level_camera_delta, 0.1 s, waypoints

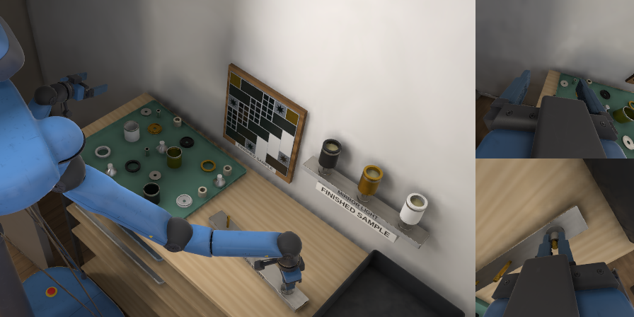R 273 1513 897, 14 99 5, 29 1 -96, 17. L -429 1339 1598, 55 32 77, 82 0 -58, 94. Base. Camera 1573, 5 73 68, 100 -8 0

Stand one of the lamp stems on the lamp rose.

R500502500500500499515 L501500500500500500500 B500500500
